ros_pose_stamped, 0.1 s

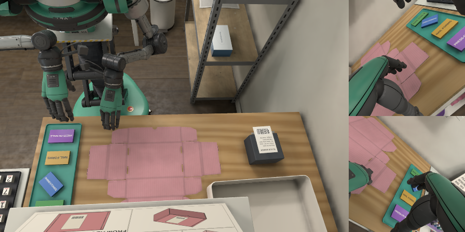R 430 23 998, 0 0 -100, 100 0 0, 96, tips 15 -12 123, 21 106 124, 4 106 125, -13 107 122, -28 104 102. L 423 135 885, 3 -4 -100, -97 24 -3, 96, tips 15 12 123, 21 -106 124, 4 -106 125, -13 -107 122, -28 -104 102. Base. Camera 832 311 1696, -42 9 -90, 9 99 5
right_pose: {position: {x: 0.4296, y: 0.0232, z: 0.9983}, orientation: {x: -0.707, y: -0.707, z: -0.001, w: 0.001}}
right_gripper: {position: 0.0960}
right_thumb: {thumb_x: 0.0149, thumb_y: -0.0120, thumb_z: 0.1231}
right_index: {index_x: 0.0211, index_y: 0.1056, index_z: 0.1242}
right_middle: {middle_x: 0.0039, middle_y: 0.1063, middle_z: 0.1253}
right_ring: {ring_x: -0.0126, ring_y: 0.1067, ring_z: 0.1216}
right_little: {little_x: -0.0282, little_y: 0.1044, little_z: 0.1022}
left_pose: {position: {x: 0.4234, y: 0.1348, z: 0.8852}, orientation: {x: 0.618, y: -0.786, z: 0.024, w: 0.003}}
left_gripper: {position: 0.0960}
left_thumb: {thumb_x: 0.0150, thumb_y: 0.0120, thumb_z: 0.1231}
left_index: {index_x: 0.0211, index_y: -0.1057, index_z: 0.1242}
left_middle: {middle_x: 0.0040, middle_y: -0.1062, middle_z: 0.1253}
left_ring: {ring_x: -0.0126, ring_y: -0.1069, ring_z: 0.1215}
left_little: {little_x: -0.0282, little_y: -0.1044, little_z: 0.1022}
base: {forward: 0.0000, left: 0.0000, turn_left: 0.000}

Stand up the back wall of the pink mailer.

right_pose: {position: {x: 0.4299, y: 0.0264, z: 0.9980}, orientation: {x: -0.707, y: -0.707, z: 0.001, w: 0.000}}
left_pose: {position: {x: 0.4239, y: 0.1376, z: 0.8847}, orientation: {x: 0.618, y: -0.786, z: 0.026, w: 0.005}}
base: {forward: 0.0028, left: 0.0374, turn_left: 0.006}
